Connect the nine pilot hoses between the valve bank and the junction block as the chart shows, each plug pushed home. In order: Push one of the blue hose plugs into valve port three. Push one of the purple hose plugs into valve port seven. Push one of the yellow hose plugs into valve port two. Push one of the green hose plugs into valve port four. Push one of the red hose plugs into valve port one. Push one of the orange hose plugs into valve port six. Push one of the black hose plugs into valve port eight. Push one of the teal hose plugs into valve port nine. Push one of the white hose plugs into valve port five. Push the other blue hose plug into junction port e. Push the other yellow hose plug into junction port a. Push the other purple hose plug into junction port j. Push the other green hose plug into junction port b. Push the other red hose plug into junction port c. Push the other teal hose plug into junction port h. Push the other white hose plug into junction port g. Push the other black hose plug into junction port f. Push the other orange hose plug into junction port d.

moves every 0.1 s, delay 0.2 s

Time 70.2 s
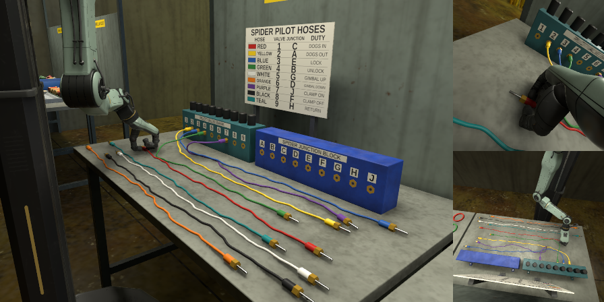C517 R415603594488599509583505555005t522538629i524573631m507552590r487549579e402526485

R500500500t500501498i500496498m500500498r500500499
Rt501506496i501493496m501500496r500500496
Rt501508497i501492496
Rm500500496r500500496
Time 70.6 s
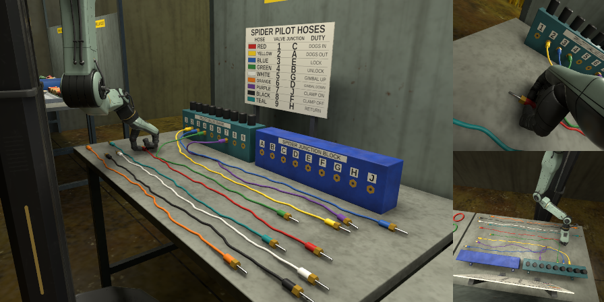C517 R415603595488599509583505555004t522538628i524570630m508552588r487549578e402526486

Rt501508497i502491496m500500496r500500497
Rt501509497m500500496r500500497
Rt501508497i501493497m500500496r500501497
R500499500i501492497m500500496r500501497
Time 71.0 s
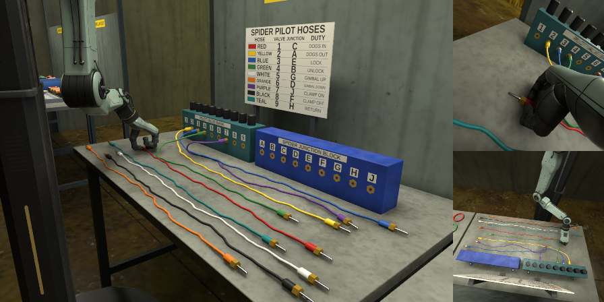C517 R415603595488599509583505555003t522539628i525569630m508553582r487549573e402526486

R500497500
R500494500t501509496i502491496m500501497r500501497
R500489500
R500482500
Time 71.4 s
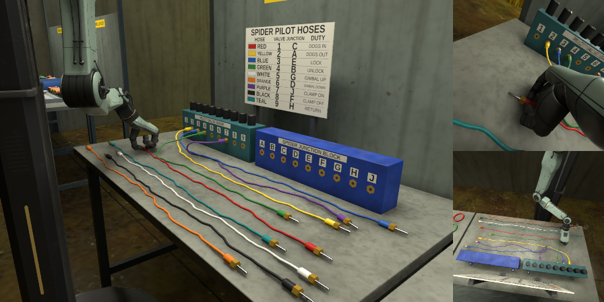C517 R415601594488599508583505555003t522539628i525569631m508553577r487550569e402526485

R500478500t501510496i501491495m500501499r500501499
R500485500
hold
hold
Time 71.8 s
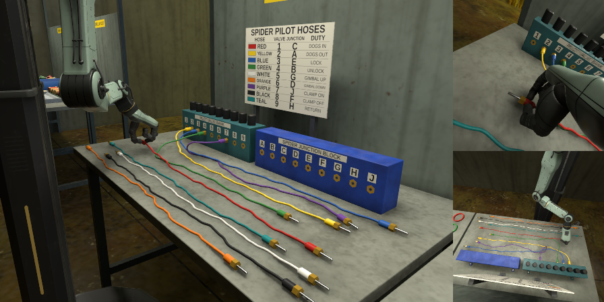C517 R415594594488599509583505555003t522539628i524569631m508554576r487551568e402525484

hold
R500487502500503500500
R501475503500507500500
R503476506499511501500
R505483509499515503500
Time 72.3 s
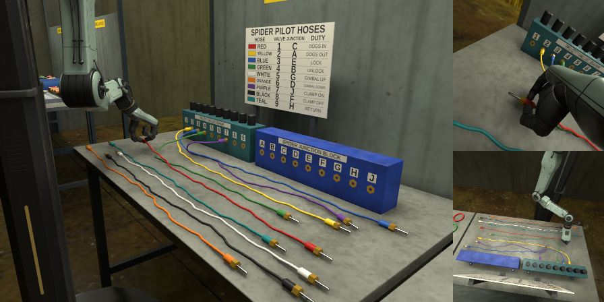C517 R415590595488599509585505552003t522540628i524569631m508554576r487551568e402526485

R506490512498517504500
R507495514498517503500
R507497514498517502500
R507498514499517502500
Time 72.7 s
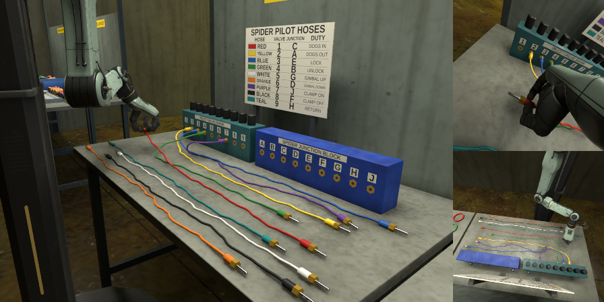C517 R417584599486598511594510531003t522540628i524569631m508554576r487551568e402527495

R507498513499517502500
R507498513498517502500
R507498514498517502500
R507498514499517501500
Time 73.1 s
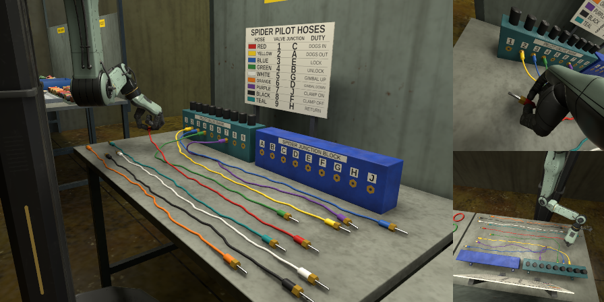C517 R421583606486598513599514502003t522540628i524569631m508554576r487551568e401528507

R507498513499517500500
R506498513499517500500
R506498514499516500500
R506498514499516499500
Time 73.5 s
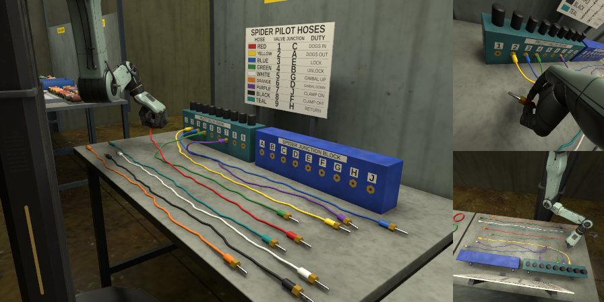C517 R424582611488598515597515479003t522540628i524569631m508554576r487551568e401527520

R507498514499517498500
R507498513499517498500
R506498513499517498500
R505498514499517497500
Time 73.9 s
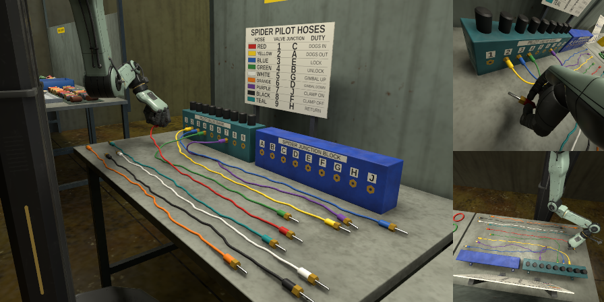C517 R427582618494598516587513452003t522540628i524569631m508554576r487551568e401524533

R506498515499517496500
R506500514499516496500
R508507514498516497500
R511513514499516497500
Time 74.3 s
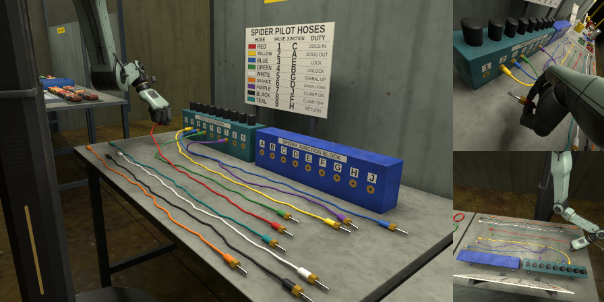C517 R430581624504599515572508431003t522540628i524569631m508554576r487551568e402519547

R510516511500512498500
R508515506500508500500
R504509502
R501502500
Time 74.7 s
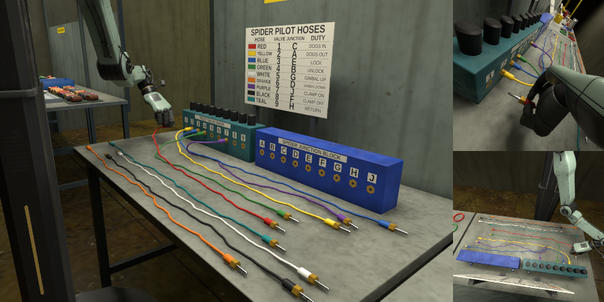C517 R435588628509599512558505419003t522540628i524569631m508554576r487551568e404512560

R500500499500500500500
hold
hold
R504500504
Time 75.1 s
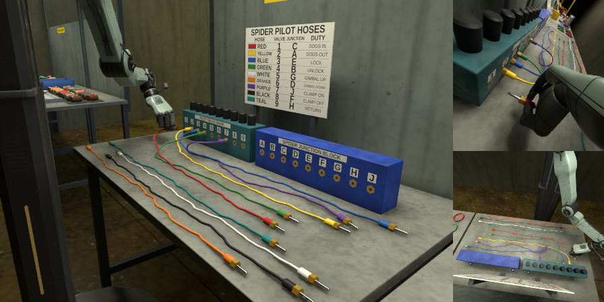C517 R435589628509599513558505418003t522540628i524569631m508554576r487551568e404511561

R509501507
R512502510500501500500
R514502510
R512500510
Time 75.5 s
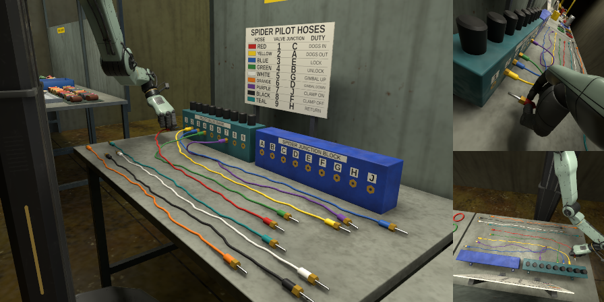C517 R438589630509599513558505418003t522540628i524569631m508554576r487551568e406509564

R510500507
R508499506
R507499505
R506499505
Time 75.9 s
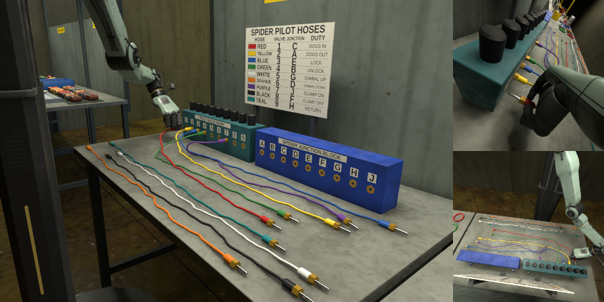C517 R443590634509599512557505418003t522540628i524569631m508554576r487551568e408505569

R505500504
hold
hold
hold
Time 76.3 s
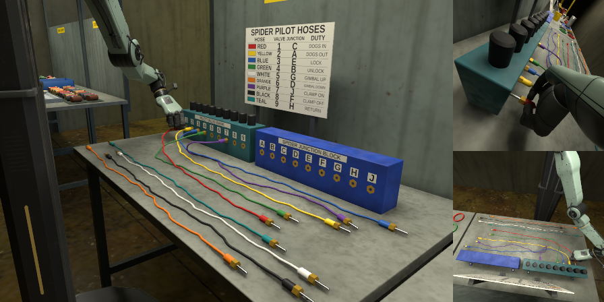C517 R445590636509599512557505418003t522540628i524569631m508554576r487551568e409503572

R503500502t501509497
R507500505t501508497
R508499506
R508499507t501506498i501494497
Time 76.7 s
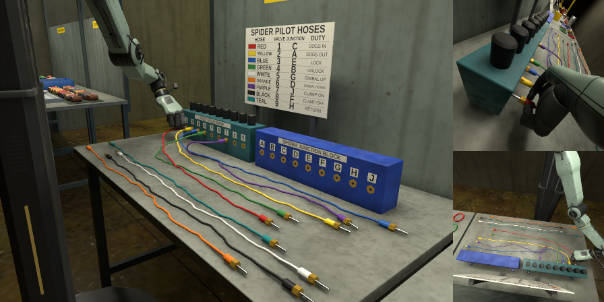C517 R446590637509599512557505418003t522540628i524569631m508554576r487551568e410501573

R505500505t501502499i500498499
R500500502t501500500i500501500
R499499501t501499500
R497499499t501498500
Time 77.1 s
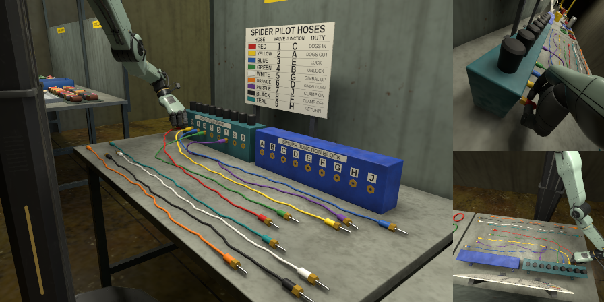C517 R448590638510599512557505418003t521540628i524570631m508554576r487551568e411499575

R489499493501499499500i500501500
R481500486501498499500t500498500i500502499
R482500485501498499500t500504500i500499499m500498513r500497512
R491502492501499499500t500505501i500499500
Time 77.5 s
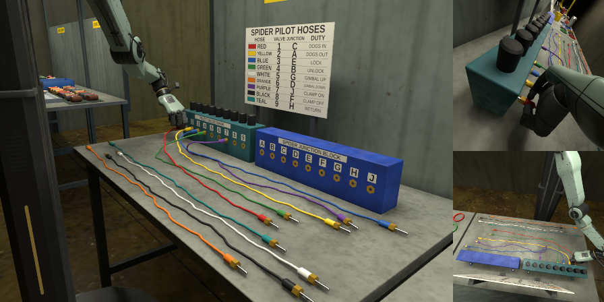C517 R445589636510599513558505419006t522538628i524572631m508554576r487551568e408505569

Ri500500501
R501502501t500504500i500501500
Rt500504500
R499500501
